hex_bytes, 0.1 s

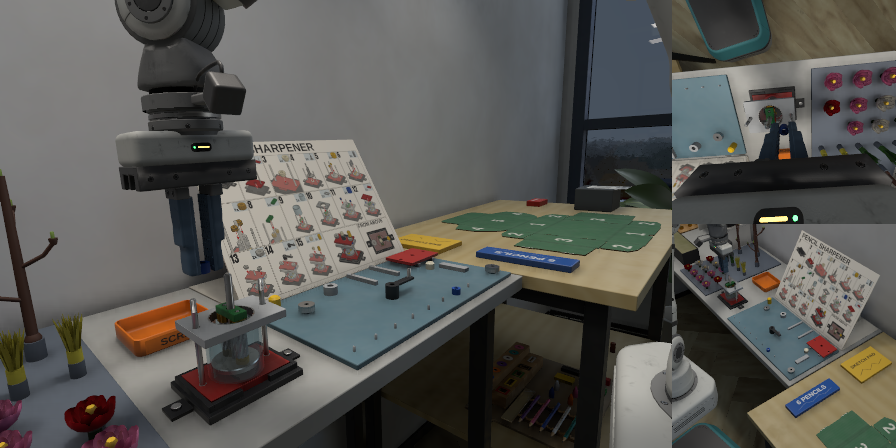R -135 99 371, 0 100 1, -71 1 -70, 12. Camera 245, -1 19 98, 100 5 0

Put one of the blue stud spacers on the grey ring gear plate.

7F7821851800800800FFF
